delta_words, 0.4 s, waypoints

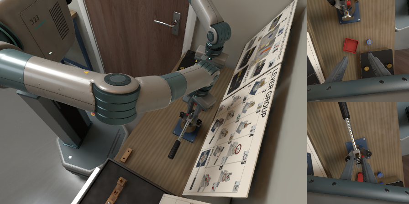R 171 753 448, -1 100 0, -61 0 79, 25. L 246 737 634, 0 100 0, -88 0 47, 70. Base. Camera 903, 0 83 56, 100 0 0

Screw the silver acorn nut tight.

R left 1 near 1 cw 1 close 8 L near 1 tipaway 0 B500500500
